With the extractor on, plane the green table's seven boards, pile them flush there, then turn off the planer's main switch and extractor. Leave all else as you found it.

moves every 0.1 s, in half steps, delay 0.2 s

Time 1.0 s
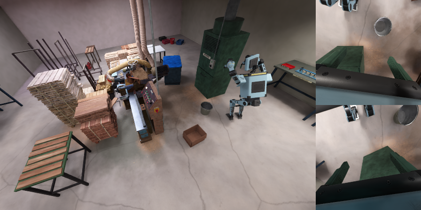C546 R898827797501600500400501491110e967803801 L804825774500600500400500490110e794794701

hold
R500494500e491512511 L500494500e486506504
R500478497e483512514 L500480497e470508511
R498466499e488488505 L500466497e467498514
R500462500e497470497 L498462499e474486515
R502470501e501470496 L502470501e480486514
L500486503e484498513
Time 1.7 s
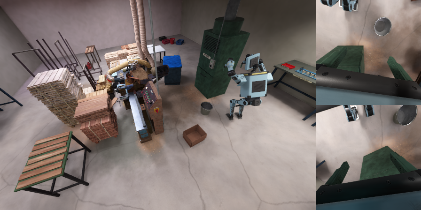C546 R897820796500600501400501491110e965801802 L804819774500600500400500490110e789793704

Le491506508
L499502502
L500500500
hold
hold
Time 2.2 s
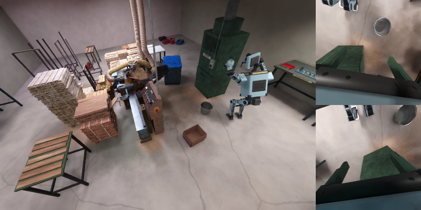C546 R898819796501600500400501491110e965800802 L804817774500600499401500490110e786793706

L499500502
L498502506503500500500
L492504512506500500500
L486506517509500502500
L482508524513502503500
L478510532516502503500
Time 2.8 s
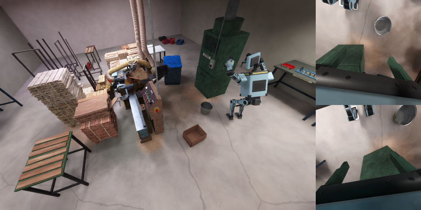C546 R898819796501600500400501491110e965800802 L803818776500600502401500490110e785794706

L472510536519502503500e488516498
L465512544521502502500e488518498
L461512549525502505500
L456512555528504508500
L454510561531504510500
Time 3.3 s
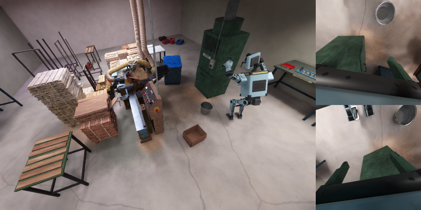C546 R898819796501600500400501491110e965800802 L796821786497598519400499492110e782799706

L449510564532504512500
L446508567534506513500e479536503
L442504571537508515500e481538504
L441500573539508520500
L439498575539510522500
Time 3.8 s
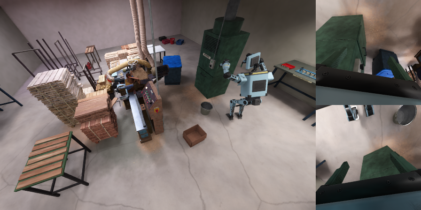C546 R898819796501600500400501491110e965799802 L782824803489588546401490495110e776809708

L441496573539510525500
L444492573541512529500
L449488572541514532500e481556516
L455486572541514535500e484556515
L463482568540514539500
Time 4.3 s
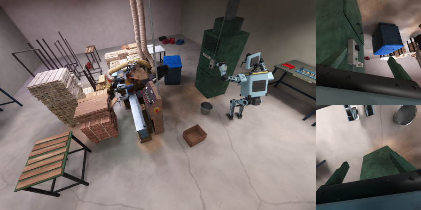C546 R898819796501600500400501491110e965800802 L766823822479562575405469499110e771823712

L473480566542514543500
L482474561543516542500e489566525
L494472553542516533500e492554522
L501470545541516526500
R500500500 L507470538539518522500
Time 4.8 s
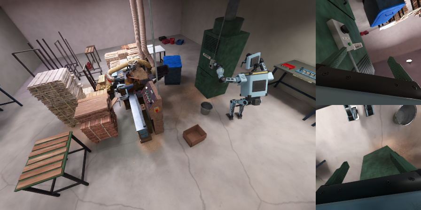C546 R898819796501600500400501491110e965800802 L759818840476521595422438494110e768838717

L514474530539520522500e499522510
L520478522539520522500e499512507
L530482517536522523500
L529484512535522527500
L525486505535518533500
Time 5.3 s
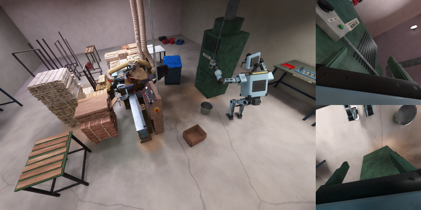C546 R898819796501600500400501491110e965800802 L763811848493483598434427483110e767847722

L520490498534514537500
L521496494533514538500
L525504492532514540500
L529514491529514540500
L529524491528512545500
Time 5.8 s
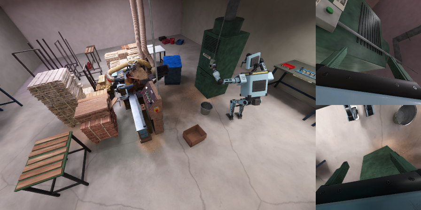C546 R897819796501600500400501491110e965799802 L769809849519456588456416467110e768853727

L526530488528510547500
L522536490525508548500
L521544491525508548500
L523552491522508548500
L523558491519510545500
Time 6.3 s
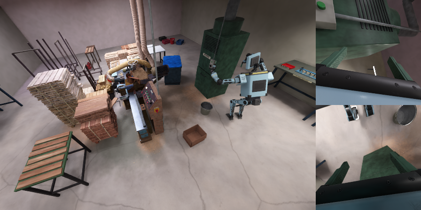C546 R897819796501600500400501491110e965799802 L776816846548450572489415449110e770860734

L525562489518512544500
L525564489515512541500
L523566488512514539500
L520566488510516535500
L519564487508516533500
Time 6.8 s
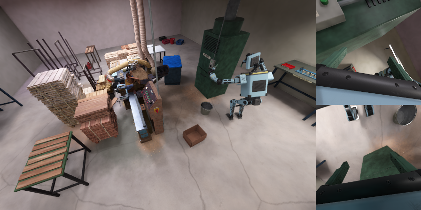C546 R897819797501600500400501491110e965799802 L782833843573464559516426435110e772863742

L517560486507516529500
L516556485506516526500
L513552485503516524500
L510546485503514521500
L507542485503514518500
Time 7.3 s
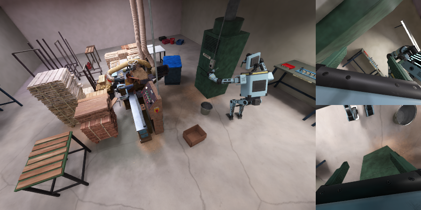C546 R897819796501600500400501491110e965799802 L787849840588484544525437427110e775865748

L504536485500512516500
L505530488500510513500
L505526488501510511500
L502520491501508508500
L501514493500506506500
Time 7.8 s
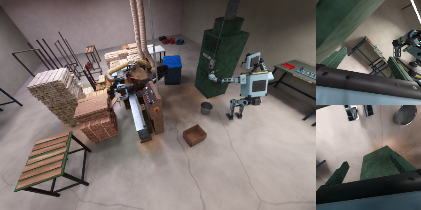C546 R897819796501600500400501491110e965799802 L789859836594497534526442423110e776865751

L501508496
L501504498
hold
hold
hold
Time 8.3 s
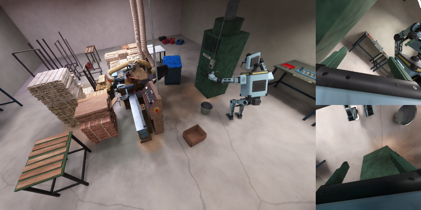C546 R897819796501600500400501491110e965799802 L789862834595500530525443422110e776865752

hold
R498500499499500502500
R497502495497502503500
R495502493495504506500
R492502491491504508500e509502502
R490502487488506511500e512500502
R487502484487508512500e515504504
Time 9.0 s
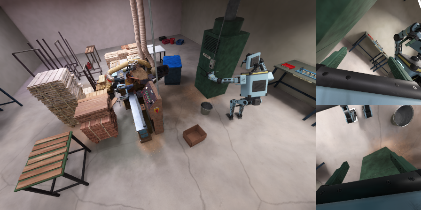C546 R896819795497600496400496493110e966800803 L789862834595500530525443422110e776865752

R486502480483510514500e516504506
R484500476480512514500e517504504
R484496473477514517500e519506506
R482492472475516518500e523508507
R482490469470518519500e526508506
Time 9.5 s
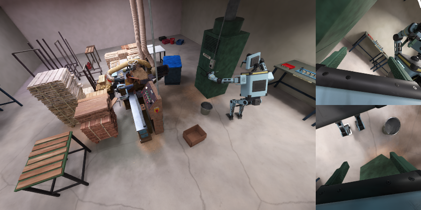C546 R892819789482597481402483505110e971801804 L789862834595500530525443422110e776865752

R479486466468520520500e529510506
R479478466462522520500e528512508
R479470466458524519500e530512507
R480466468453526518500e532512506
R481460470452528517500e533512504
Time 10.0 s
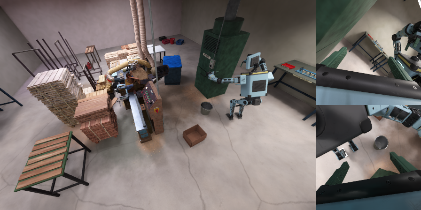C546 R887814780460581458410471531110e978804806 L789862834595500530525443422110e776865752

R482450475447530516500e536514504
R483442480442530516500e536514504
R485436487437532515500e536516504
R485430496433534511500e537516503
R489424504430532509500e537514500
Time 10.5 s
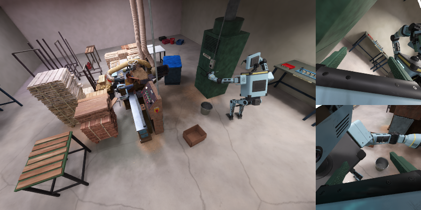C546 R882800774435547440427485567110e987807806 L789862834595500530525443422110e776865752

R493422515427532509500e535512498
R495420527424532506500e535514498
R500420537420530505500e534512497
R504424545417530505500
R506430555415528504500
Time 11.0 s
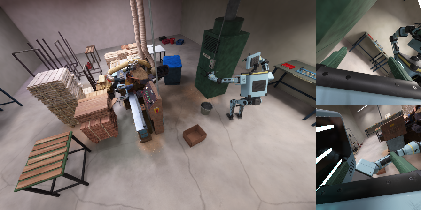C546 R880779779415500447450535579110e997810806 L789862834595500530525443422110e776865752

R509436563414526503500
R514446570411524503500
R519460574411522503500
R522474579408522503500
R528488581410522505500
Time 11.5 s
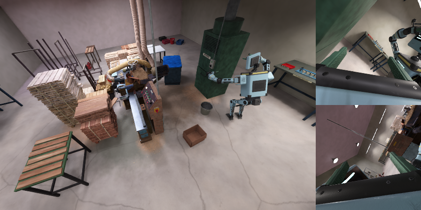C546 R883764796407468483464585537110e999812804 L789862834595500530525443422110e776865752

R532504580412522504500
R535518579412522504500
R539532575412522504500
R541546569415524507500e523502488
R545558562418526507500
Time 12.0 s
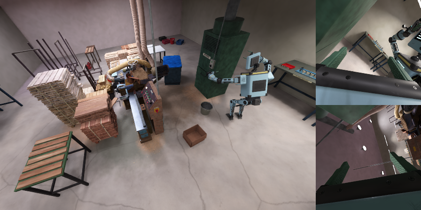C546 R892766817410470530460586468110e999813802 L789862834595500530525443422110e776865752

R548568554422528505500
R553576545424530503500
R557582535429530503500
R560584525432532503500
R562586516436534501500
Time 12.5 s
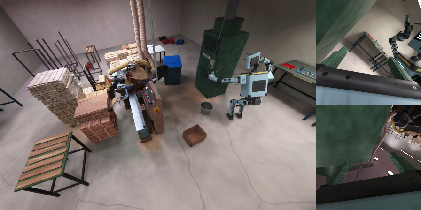C546 R906784831423501564443544431110e999815799 L789862834595500530525443422110e776865752

R564584507442536501500
R565580497446534499500
R566576490452534498500
R567572486456534497500
R565566482460534495500e512502492
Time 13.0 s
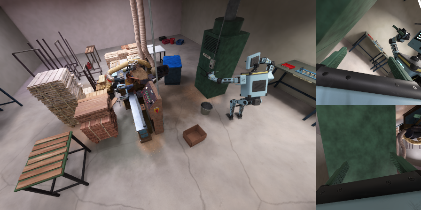C546 R923807832446538575421507439110e999815795 L789862834595500530525443422110e776865752

R563560478464532493500e510504495
R561554478468530491500e510504495
R559546477472530492500e508502494
R553540474477528493500
R548534475480524493500
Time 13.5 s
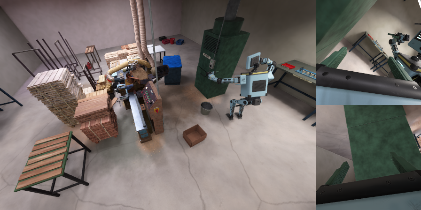C546 R940822826471564571406496465110e999817793 L789862834595500530525443422110e776865752

R545528478482522493500
R541524480485520493500
R535520480488516492500e500504500
R529516485490512494500
R520512488493510496500
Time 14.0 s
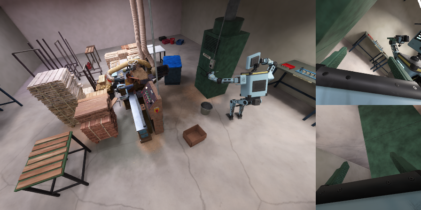C546 R952830820488576564401498485110e999817791 L789862834595500530525443422110e776865752

R516508490495508496500
R511504493497506497500
R504500498498502499500
hold
hold
